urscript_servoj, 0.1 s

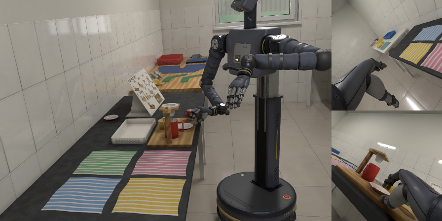R joints -1 33 -69 104 -86 -77 113, 403 -125 47, 82 -4 -57, 56 -13 82, 22, tips 14 25 124, 24 63 125, 6 63 125, -10 40 66, -22 39 59. L joints 74 72 -76 121 35 -78 78, 551 358 283, 24 10 -97, -88 -39 -26, 96, tips 15 12 123, 21 -104 125, 4 -106 126, -13 -106 122, -28 -104 102. Torso joints 766. Base. Camera 1499 1300 706, -51 -80 -31, -83 56 -8
servoj([-0.0116, 0.5700, -1.1998, 1.8157, -1.4937, -1.3374, 1.9695]) # right
rq_move(195) # right
set_thumb([0.014, 0.025, 0.124]) # right
set_index([0.024, 0.063, 0.125]) # right
set_middle([0.006, 0.063, 0.125]) # right
set_ring([-0.010, 0.040, 0.066]) # right
set_little([-0.022, 0.039, 0.059]) # right
servoj([1.2898, 1.2505, -1.3212, 2.1201, 0.6084, -1.3559, 1.3647]) # left
rq_move(0) # left
set_thumb([0.015, 0.012, 0.123]) # left
set_index([0.021, -0.104, 0.125]) # left
set_middle([0.004, -0.106, 0.126]) # left
set_ring([-0.013, -0.106, 0.122]) # left
set_little([-0.028, -0.104, 0.102]) # left
set_torso([0.766])
set_base([0.000, 0.000, 0.0000])

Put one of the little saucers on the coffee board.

servoj([-0.0269, 0.5746, -1.2062, 1.8370, -1.5010, -1.3470, 1.9548]) # right
rq_move(164) # right
set_thumb([0.013, 0.013, 0.125]) # right
set_little([-0.021, 0.039, 0.059]) # right
rq_move(1) # left
set_index([0.021, -0.106, 0.125]) # left
set_middle([0.004, -0.106, 0.125]) # left
set_little([-0.028, -0.105, 0.102]) # left
set_base([0.000, 0.000, -0.0002])
